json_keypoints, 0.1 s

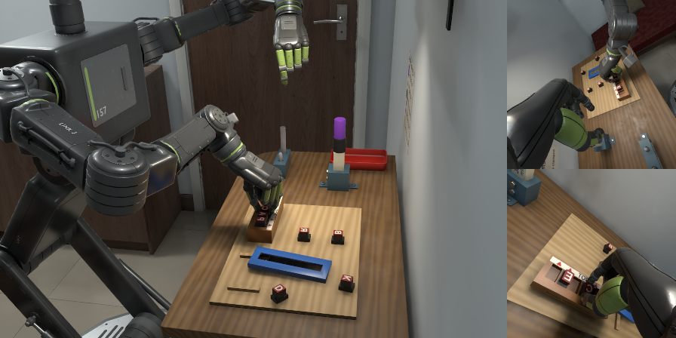R 449 4 56, 2 0 -100, 99 13 1, 6, tips 15 31 124, 16 58 125, 6 45 63, -10 43 56, -22 41 51. L 427 217 283, 0 1 -100, -34 94 1, 20, tips 15 -22 124, 15 -71 125, 7 -43 74, -10 -40 66, -21 -39 60. Base. Camera 807 -883 625, -35 82 -44, 93 37 -5
{"right": {"points": [447.7, 3.9, 175.7, 436.7, 2.0, 55.5, 462.3, 5.4, 55.9], "thumb": [15.1, 30.8, 123.7], "index": [15.8, 58.5, 125.0], "middle": [6.5, 44.7, 62.5], "ring": [-10.0, 43.3, 55.8], "little": [-21.8, 41.4, 51.3]}, "left": {"points": [427.0, 216.3, 402.9, 419.7, 236.0, 283.1, 433.3, 198.8, 282.7], "thumb": [14.8, -22.4, 123.9], "index": [15.0, -70.9, 125.3], "middle": [6.6, -43.1, 73.7], "ring": [-9.8, -39.9, 66.2], "little": [-21.0, -38.9, 59.6]}, "base": [0.0, 0.0, 0.000]}

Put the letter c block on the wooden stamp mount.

{"right": {"points": [447.8, 4.1, 176.2, 439.7, 2.5, 56.1, 459.5, 5.1, 56.4], "thumb": [16.1, 37.3, 121.7], "index": [16.8, 51.5, 123.0], "middle": [6.4, 44.9, 63.3], "ring": [-10.3, 42.8, 56.0], "little": [-21.4, 41.4, 51.3]}, "left": {"points": [427.0, 216.2, 403.0, 419.7, 235.9, 283.1, 433.3, 198.6, 282.8], "index": [15.0, -70.7, 125.3], "middle": [6.6, -43.3, 73.5], "ring": [-9.9, -40.2, 65.6], "little": [-21.5, -39.0, 59.1]}}
